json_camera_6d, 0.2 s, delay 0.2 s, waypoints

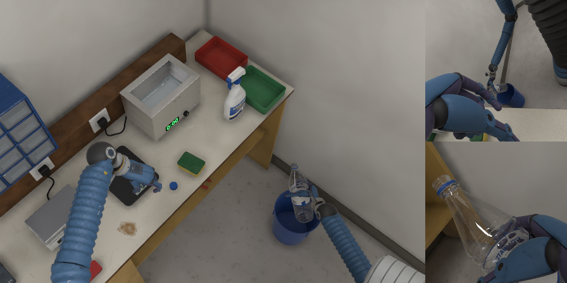R 371 228 1976, -77 -5 63, 55 -55 63, 84, tips 15 -3 145, 22 100 140, 6 91 143, -11 98 138. L -226 163 1405, 0 50 86, -100 -1 0, 33, tips 15 -7 144, 15 -75 143, 6 -35 79, -9 -32 70. Camera 2272, 1 -51 -86
{"right": {"position": [0.371, 0.228, 1.976], "rotation": [-0.314, -0.837, -0.449, 0.552, -0.545, 0.631], "gripper": 0.084, "thumb": [0.015, -0.003, 0.145], "index": [0.022, 0.100, 0.140], "middle": [0.006, 0.091, 0.143], "ring": [-0.011, 0.098, 0.138]}, "left": {"position": [-0.226, 0.163, 1.405], "rotation": [-0.008, 0.864, -0.503, -1.000, -0.009, 0.001], "gripper": 0.033, "thumb": [0.015, -0.007, 0.144], "index": [0.015, -0.075, 0.143], "middle": [0.006, -0.035, 0.079], "ring": [-0.009, -0.032, 0.070]}}

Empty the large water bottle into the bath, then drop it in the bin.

{"right": {"position": [0.371, 0.230, 1.979], "rotation": [-0.314, -0.836, -0.449, 0.553, -0.546, 0.630], "gripper": 0.069, "thumb": [0.016, 0.030, 0.148], "index": [0.022, 0.079, 0.142], "middle": [0.006, 0.077, 0.140], "ring": [-0.010, 0.092, 0.138]}, "left": {"position": [-0.226, 0.163, 1.406], "rotation": [-0.009, 0.867, -0.498, -1.000, -0.008, 0.003], "gripper": 0.032, "thumb": [0.015, -0.007, 0.144], "index": [0.015, -0.075, 0.143], "middle": [0.006, -0.035, 0.080], "ring": [-0.009, -0.031, 0.069]}}
